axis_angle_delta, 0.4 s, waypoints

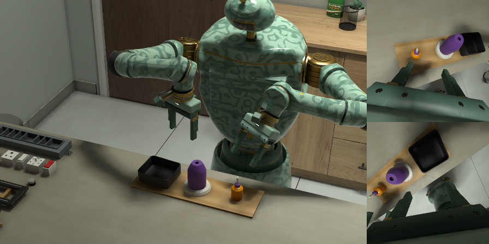R 537 -131 160, 0 0 -100, -47 -89 0, 80. L 564 70 120, 42 -38 -83, -54 -83 11, 70. Camera 2053 339 1210, -80 -25 -54, -29 96 -1

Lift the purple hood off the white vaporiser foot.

right position: 7.8 7.1 -2.2; rotation: 0.01 -0.01 -1.00 16.1
left position: 1.6 -6.9 -5.9; rotation: -0.33 -0.68 -0.65 28.9
